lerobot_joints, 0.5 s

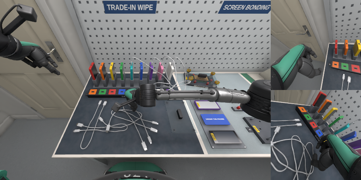R joints 76 35 -92 123 35 -71 69, 401 24 53, 1 2 -100, 90 44 1, 9, tips 17 30 106, 18 65 107, 6 44 74, -10 40 66, -21 39 59. L joints 112 89 -91 131 67 -79 83, 448 321 254, 17 -23 -96, -82 -58 0, 26, tips 15 -18 124, 15 -76 125, 7 -44 74, -10 -40 66, -21 -39 59. Torso joints 286. Base. Head 0 43. Camera 118 0 489, 67 0 -74, 0 -100 0
{"right_j1.pos": 75.7, "right_j2.pos": 35.2, "right_j3.pos": -92.4, "right_j4.pos": 122.6, "right_j5.pos": 35.1, "right_j6.pos": -70.6, "right_j7.pos": 69.1, "right_grip.pos": 9, "right_thumb_x.pos": 17.2, "right_thumb_y.pos": 30.1, "right_thumb_z.pos": 106.0, "right_index_x.pos": 17.8, "right_index_y.pos": 64.5, "right_index_z.pos": 107.3, "right_middle_x.pos": 6.4, "right_middle_y.pos": 43.6, "right_middle_z.pos": 73.9, "right_ring_x.pos": -9.7, "right_ring_y.pos": 40.2, "right_ring_z.pos": 66.1, "right_little_x.pos": -21.4, "right_little_y.pos": 39.2, "right_little_z.pos": 59.2, "left_j1.pos": 111.5, "left_j2.pos": 89.1, "left_j3.pos": -91.3, "left_j4.pos": 130.6, "left_j5.pos": 67.0, "left_j6.pos": -79.1, "left_j7.pos": 83.2, "left_grip.pos": 27, "left_thumb_x.pos": 14.7, "left_thumb_y.pos": -18.4, "left_thumb_z.pos": 124.5, "left_index_x.pos": 15.3, "left_index_y.pos": -75.5, "left_index_z.pos": 125.5, "left_middle_x.pos": 6.5, "left_middle_y.pos": -43.7, "left_middle_z.pos": 74.2, "left_ring_x.pos": -10.0, "left_ring_y.pos": -40.0, "left_ring_z.pos": 66.2, "left_little_x.pos": -21.2, "left_little_y.pos": -39.1, "left_little_z.pos": 59.2, "t1.pos": 286.0, "forward.pos": 0.0, "left.pos": 0.0, "turn_left.pos": 0.0, "pan.pos": 0.0, "tilt.pos": 43.3}

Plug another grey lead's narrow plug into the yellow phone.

{"right_j1.pos": 71.7, "right_j2.pos": 34.2, "right_j3.pos": -96.3, "right_j4.pos": 118.5, "right_j5.pos": 28.5, "right_j6.pos": -66.1, "right_j7.pos": 70.9, "right_grip.pos": 10, "right_thumb_x.pos": 17.3, "right_thumb_y.pos": 29.9, "right_thumb_z.pos": 106.0, "right_index_x.pos": 17.8, "right_index_y.pos": 64.6, "right_index_z.pos": 107.2, "right_middle_x.pos": 6.3, "right_middle_y.pos": 43.6, "right_middle_z.pos": 74.2, "right_ring_x.pos": -9.9, "right_ring_y.pos": 40.2, "right_ring_z.pos": 65.5, "right_little_x.pos": -21.2, "right_little_y.pos": 39.3, "right_little_z.pos": 58.6, "left_j1.pos": 111.6, "left_j2.pos": 89.1, "left_j3.pos": -91.2, "left_j4.pos": 130.6, "left_j5.pos": 67.1, "left_j6.pos": -79.2, "left_j7.pos": 83.1, "left_grip.pos": 27, "left_thumb_x.pos": 14.8, "left_thumb_y.pos": -18.7, "left_thumb_z.pos": 124.4, "left_index_x.pos": 15.0, "left_index_y.pos": -75.0, "left_index_z.pos": 125.4, "left_middle_x.pos": 6.5, "left_middle_y.pos": -43.7, "left_middle_z.pos": 74.0, "left_ring_x.pos": -10.1, "left_ring_y.pos": -39.9, "left_ring_z.pos": 66.2, "left_little_x.pos": -21.6, "left_little_y.pos": -39.3, "left_little_z.pos": 58.5, "t1.pos": 285.4, "forward.pos": 0.0, "left.pos": 0.0, "turn_left.pos": 0.0, "pan.pos": 0.0, "tilt.pos": 43.3}
